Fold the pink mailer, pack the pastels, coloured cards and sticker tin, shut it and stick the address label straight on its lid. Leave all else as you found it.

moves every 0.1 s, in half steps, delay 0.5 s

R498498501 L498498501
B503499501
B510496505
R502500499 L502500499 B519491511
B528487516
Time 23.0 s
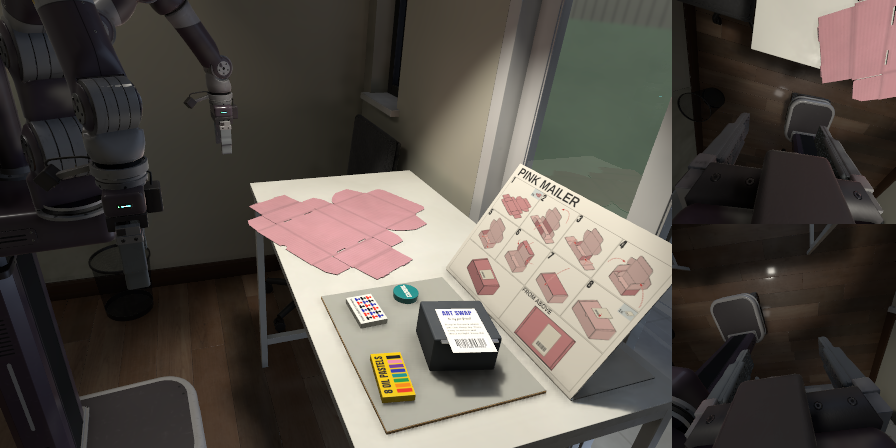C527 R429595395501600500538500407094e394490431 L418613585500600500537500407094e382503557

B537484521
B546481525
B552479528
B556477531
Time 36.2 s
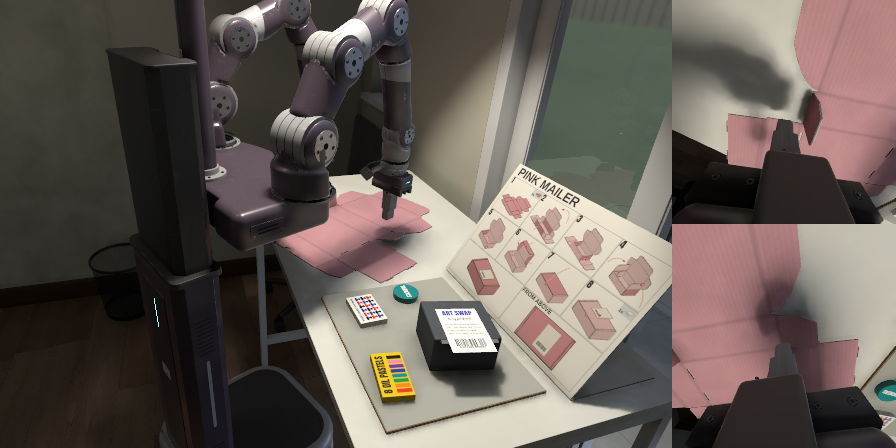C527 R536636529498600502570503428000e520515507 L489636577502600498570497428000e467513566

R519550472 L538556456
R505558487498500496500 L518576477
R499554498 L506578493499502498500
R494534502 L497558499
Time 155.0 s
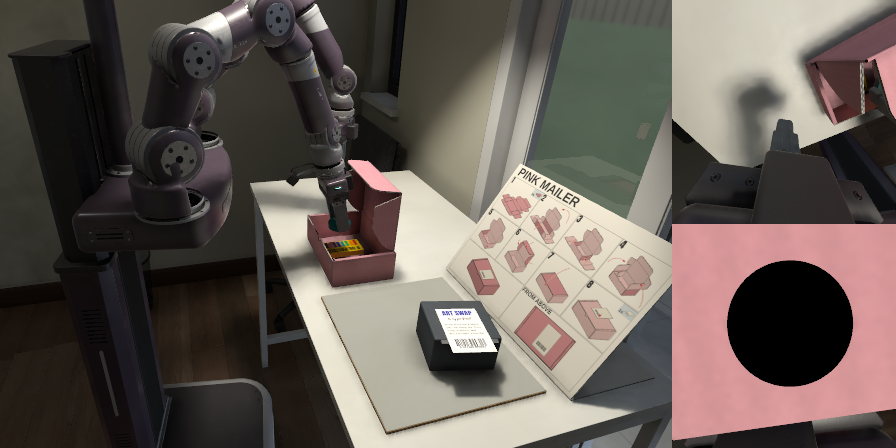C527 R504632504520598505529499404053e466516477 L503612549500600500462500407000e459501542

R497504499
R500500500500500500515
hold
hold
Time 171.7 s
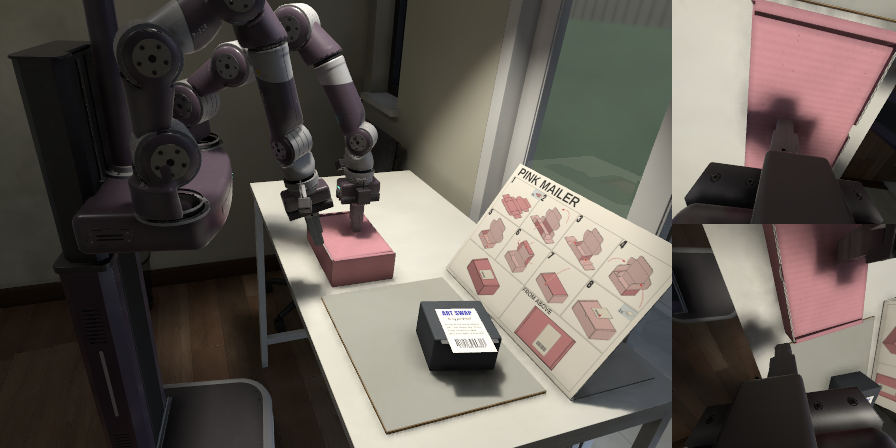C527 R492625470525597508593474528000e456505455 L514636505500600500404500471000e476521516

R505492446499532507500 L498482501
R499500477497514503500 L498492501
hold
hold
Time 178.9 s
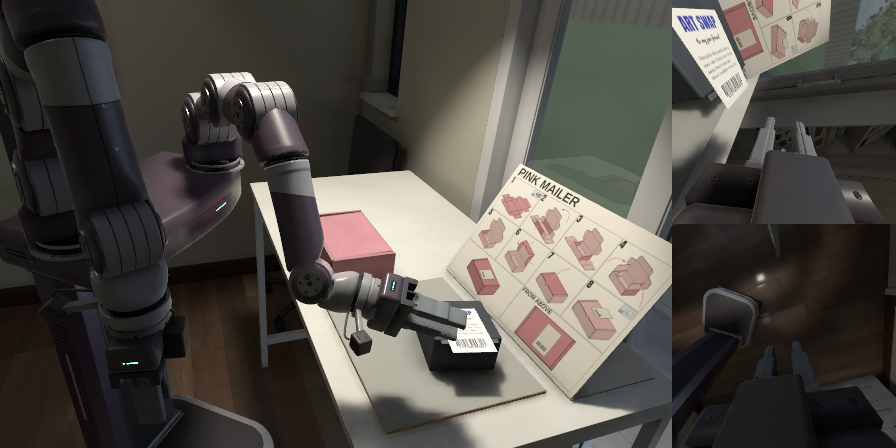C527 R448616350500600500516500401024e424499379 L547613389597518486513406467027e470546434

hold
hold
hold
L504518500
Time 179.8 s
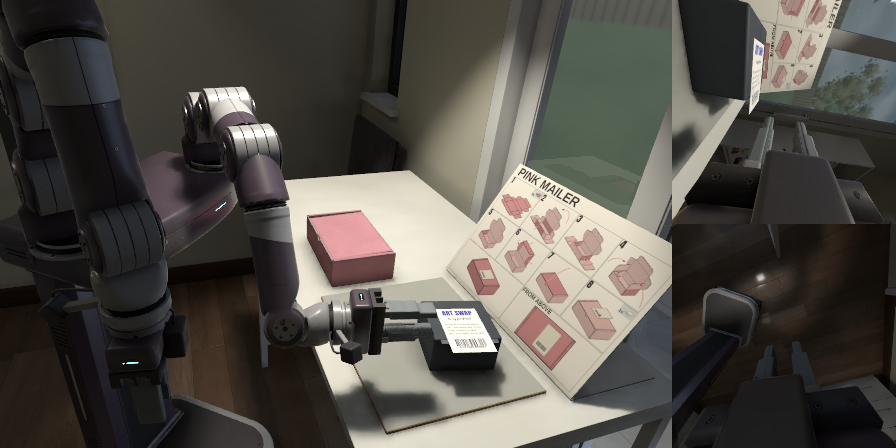C527 R448615350500600500516500401024e424499379 L539618397600501508501400500030e465562429

L550514505
L551504507500502500497
L541498504
L528498505500502500493
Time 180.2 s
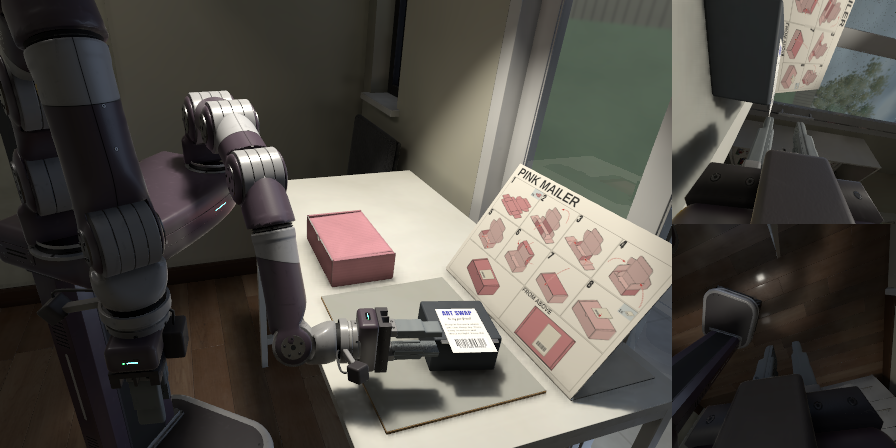C527 R448615350500600500516500401024e424499379 L543628396600500507500400500030e467574430

L514498503
L505500502
hold
hold
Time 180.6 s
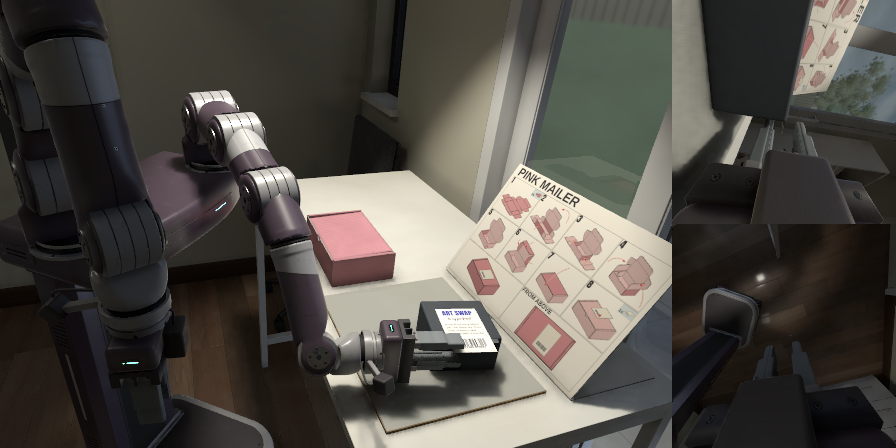C527 R448615350500600500516500401024e424499379 L554632397600500506500400500027e472582433

L496498502500500500480
hold
hold
hold
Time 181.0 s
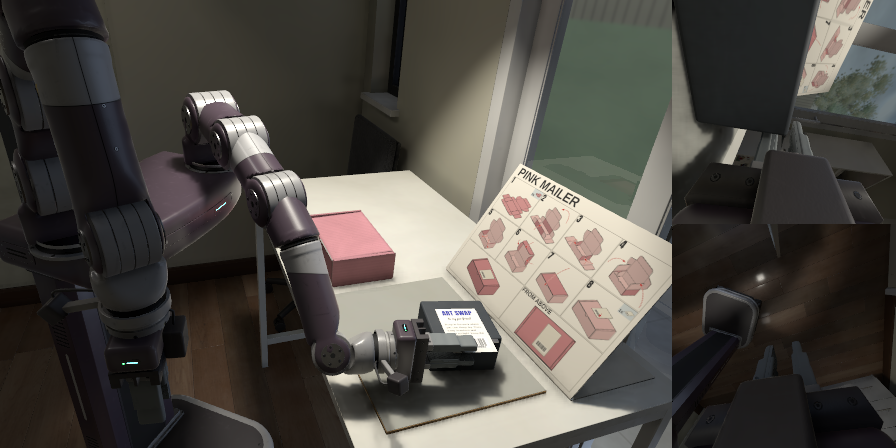C527 R448615350500600500516500401024e424499378 L558632397600500505500400500020e474584435

hold
hold
hold
hold
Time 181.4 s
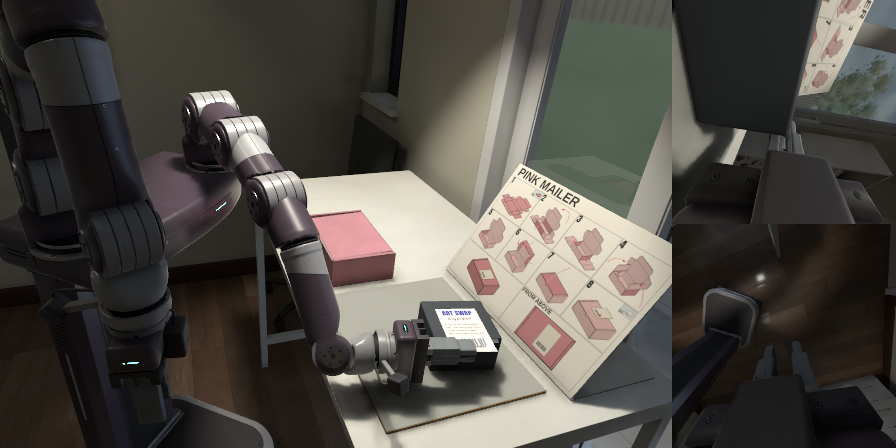C527 R448615350500600500516500401024e424499378 L558633397600500505500400500004e474584435

L499490503
L499480503
L499468503
L498460501
L498452501
L502450510499502498500
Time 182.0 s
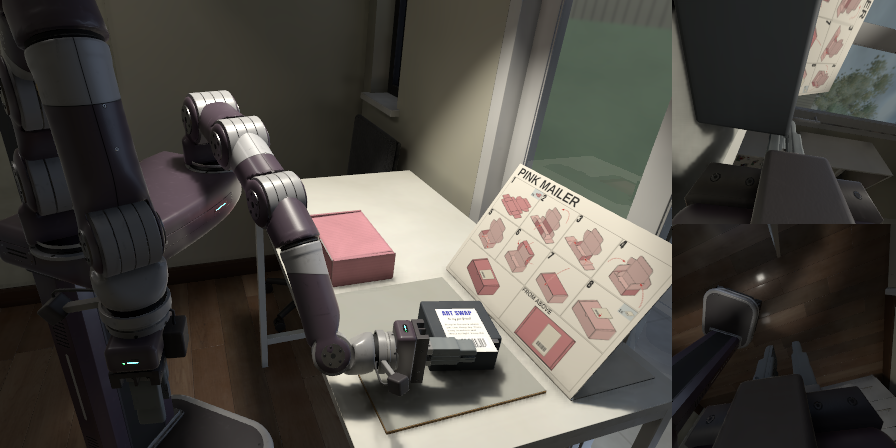C527 R448615350500600500516500401024e424499378 L558632397600500505500400500004e474584435

L525444544502514490500
L547442580505526482500
L556444596507534480500
L557444597508536479500
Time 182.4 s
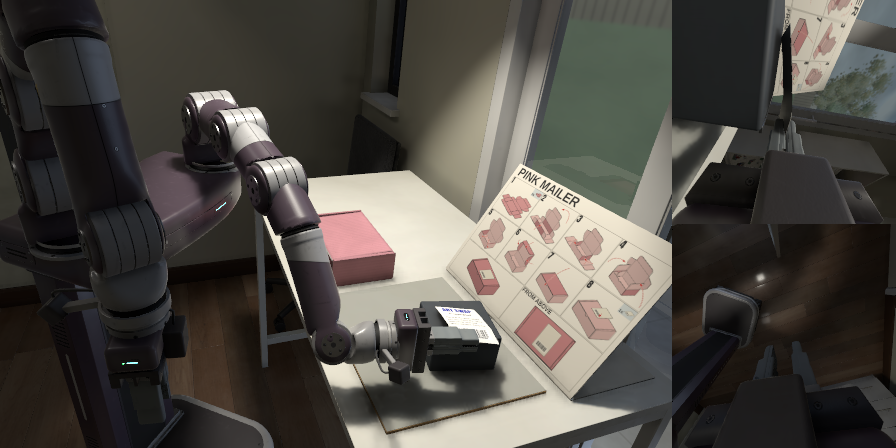C527 R448615350500600500516500401024e424499378 L558626397600500505500400499004e475577434

L553444593508538477500
L545444579509542476500
L518452538516552476500
R503498507500500500497 L490468498521562478500
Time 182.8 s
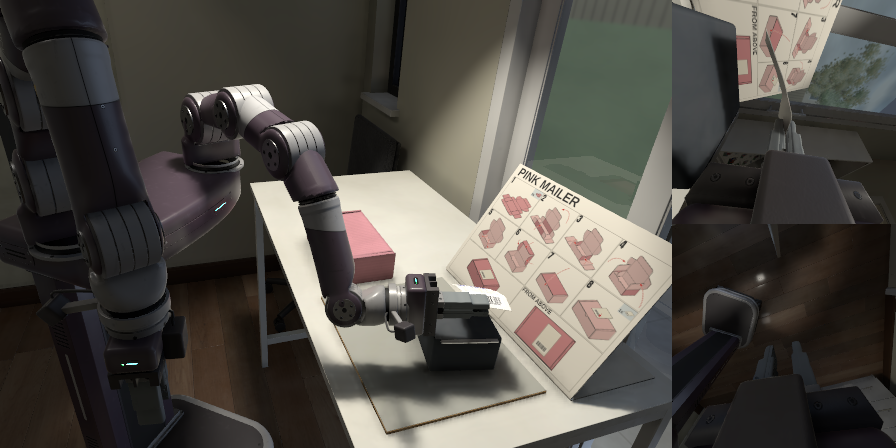C527 R448615350500600500516500401024e424499378 L565614407599491491491400497004e481563439

R525500528500504500500 L471498493526570484500
R550502557500510500496 L456526508530572494500
R572504580500512500500 L428552514531572506500
R584504594499514498497 L400566510531568517500
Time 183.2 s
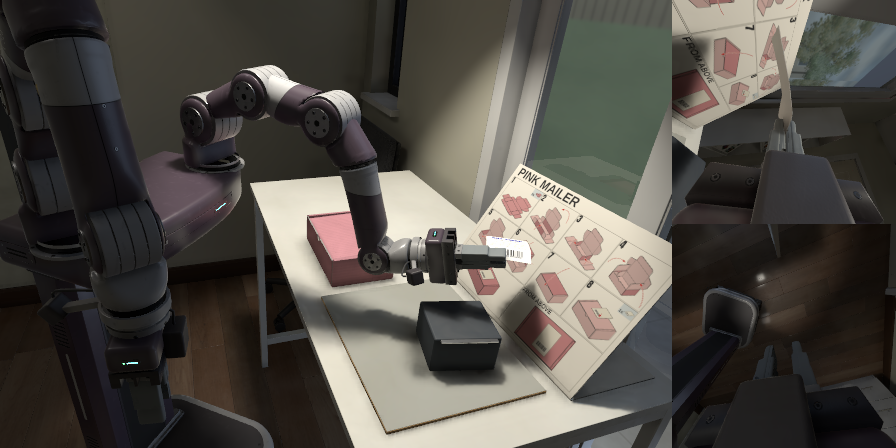C527 R448615350500600500516500401024e424499378 L575602424590478461474404496004e496554460

R588506599499516498500 L381564516525560524500
R588506597501516497496 L375552528522552530500
R588506597501516497500 L370538536519546533500
R589506597502516499500 L370526543512540534500
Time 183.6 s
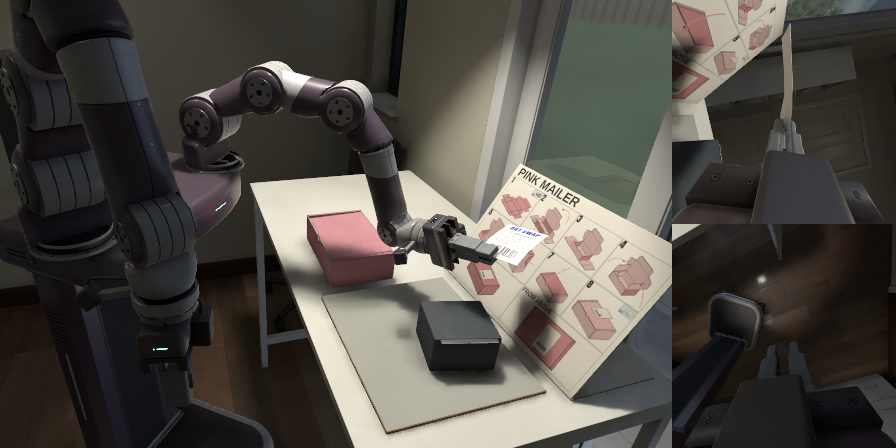C527 R455616358500600500511500401017e428499381 L568604424558483420464407493004e504553478

R589506597504514498500 L370514547508536534500
R589506597503514497496e528516525 L369502545506532534500e500478535
R590506598501516497500e549534553 L368490542502530534500
R587506596501516497495 L372482537499526533500
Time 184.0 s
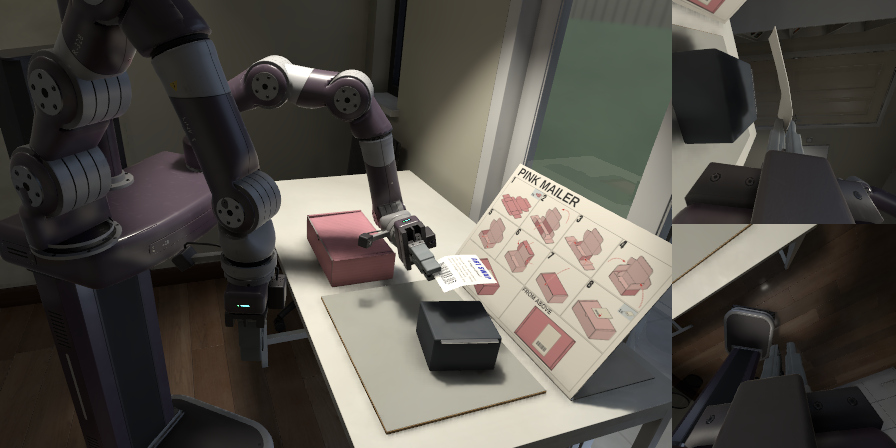C527 R474618379499600499499499400010e439501392 L543616428522507403479403489004e505550489

R574506581501512497500 L391478530497522528500
R555504563501510497500 L415478519496516521500
R530500535 L451484508498510512500
R508500509 L481494502
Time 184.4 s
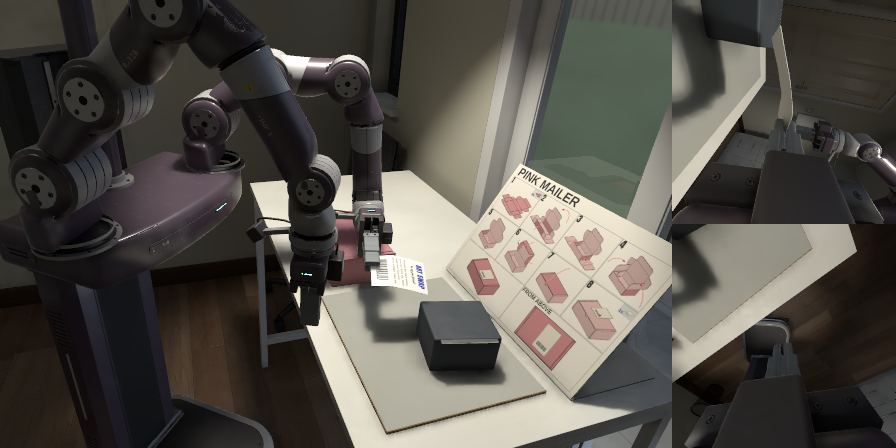C527 R494619400499600499488499401002e450506404 L515619438496515401501401485004e504544497

hold
hold
R498498501
hold
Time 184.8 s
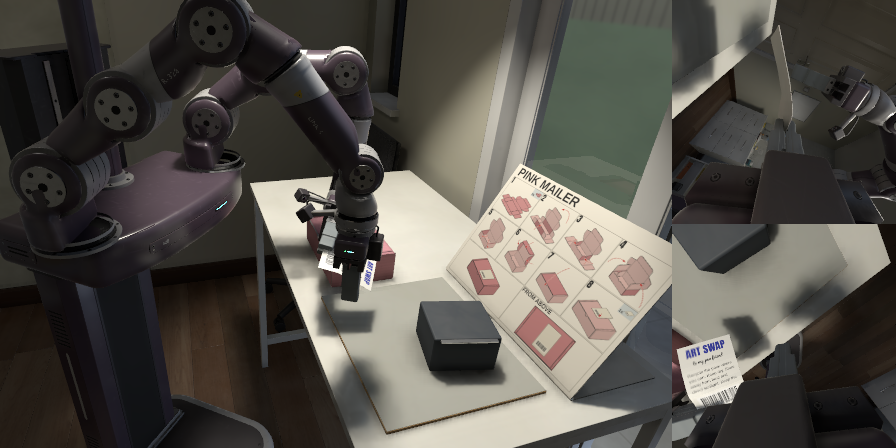C527 R508620416499600499479499402000e458514414 L494614444481511402518403486004e503540502

hold
L499500498
hold
hold
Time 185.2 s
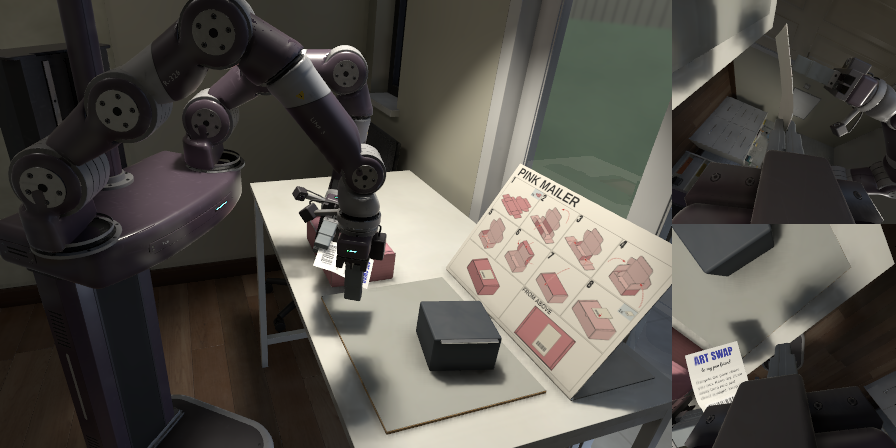C527 R509620416500600500479499402000e459515414 L493614444479511403518403485004e502540502

hold
B500501503
B501503513
B502505528
B502508542
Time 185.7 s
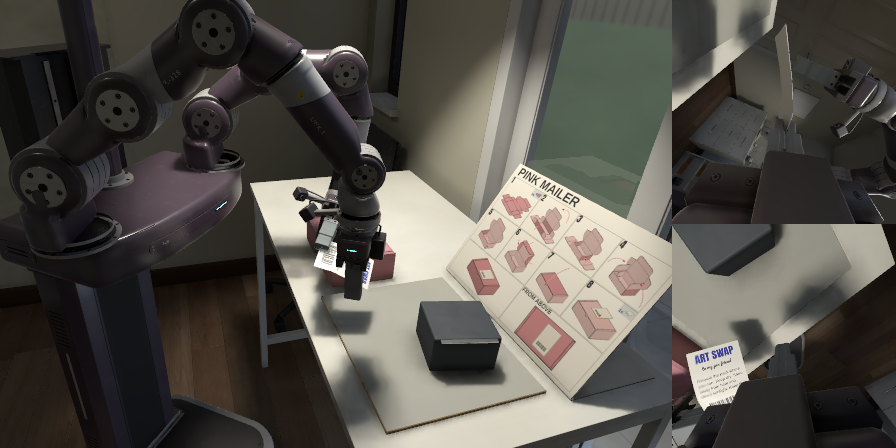C527 R509620417500600500479500402000e459515414 L494614444479511403518403485004e503540502

B502511554
L497498503498500501500 B503513563
B503514569
B503514572
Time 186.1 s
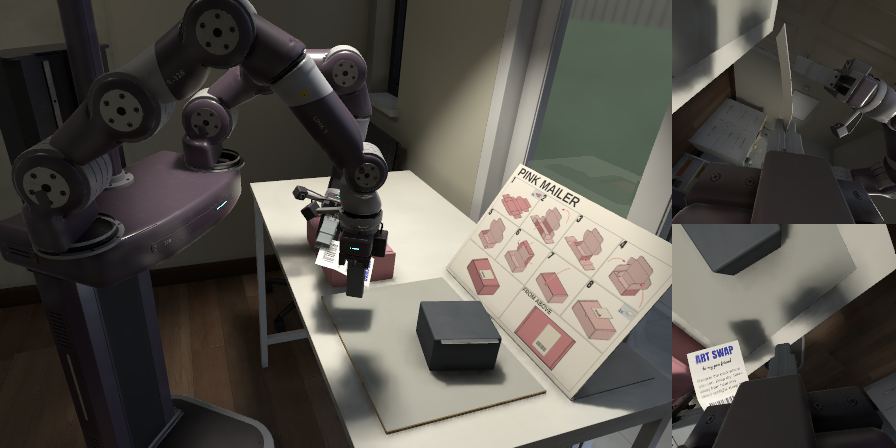C527 R510620420500600500482500402000e460515416 L494614447482511402518403486004e502540504

B503514572
B503514569
B503513562
B503510552
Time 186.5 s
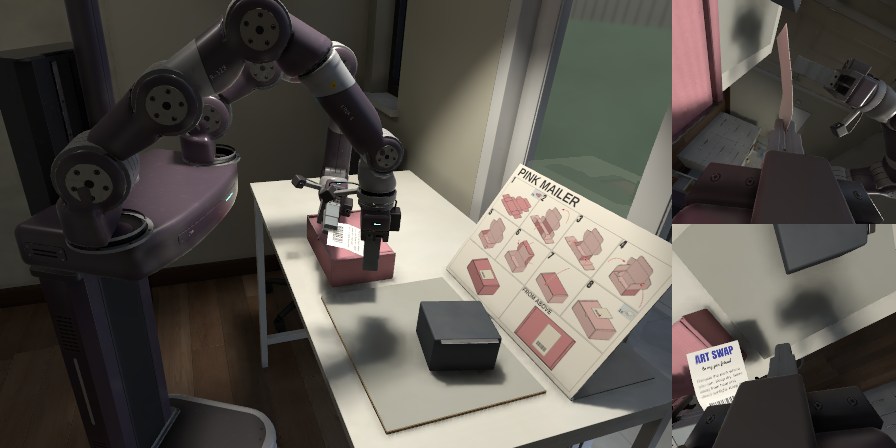C527 R519620444500600500499500400000e469515429 L498614468499510401521403490004e497540523

B502508540
B501505527
B501502512
hold
